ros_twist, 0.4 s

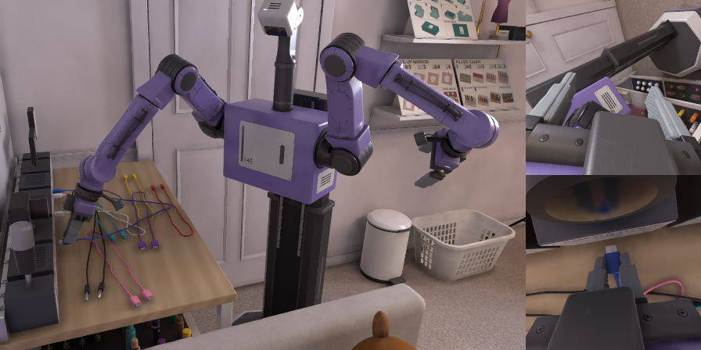R 589 -318 50, 36 -21 -91, -50 -87 0, 20. L 34 438 304, -48 -57 -67, 69 24 -69, 94. Base. Camera 1177 722 675, -77 -53 -36, -59 81 5

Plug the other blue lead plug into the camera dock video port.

right_twist: {linear: {x: 0.026, y: -0.017, z: 0.000}, angular: {x: 0.00, y: -0.02, z: 0.02}}
right_gripper: {position: 0.000}
left_twist: {linear: {x: 0.000, y: 0.000, z: 0.000}, angular: {x: 0.00, y: 0.00, z: 0.00}}
left_gripper: {position: 0.094}
cmd_vel: {linear: {x: 0.000, y: 0.000}, angular: {z: 0.000}}
